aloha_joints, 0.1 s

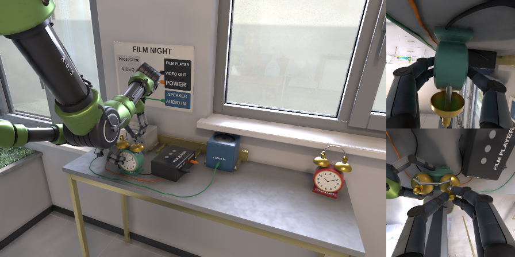R joints -20 23 83 38 -103 102, 545 9 177, -1 -7 -100, 32 -94 6, 3, tips 0 -11 145, 12 10 146, -12 8 147. L joints 5 0 71 83 -40 156, 537 63 66, 16 -90 -42, 98 18 0, 44, tips 0 30 145, 12 -30 146, -12 -30 146. Torso joints 696. Base. Camera -94 -657 578, 78 49 -38, 54 -84 2
[0.085, 0.005, 1.242, 1.452, -0.694, 2.730, 0.35, 0.000, 0.030, 0.145, 0.012, -0.030, 0.146, -0.012, -0.030, 0.146, -0.348, 0.397, 1.451, 0.657, -1.801, 1.772, 0.02, 0.000, -0.011, 0.145, 0.012, 0.010, 0.146, -0.012, 0.008, 0.147, 0.696, 0.000, 0.000, 0.000]

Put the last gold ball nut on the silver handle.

[0.084, 0.007, 1.229, 1.457, -0.691, 2.718, 0.23, 0.000, 0.004, 0.137, 0.012, -0.007, 0.139, -0.012, -0.006, 0.138, -0.348, 0.395, 1.432, 0.656, -1.782, 1.757, 0.00, 0.000, -0.005, 0.142, 0.012, 0.003, 0.144, -0.012, 0.002, 0.145, 0.696, 0.000, 0.000, 0.000]
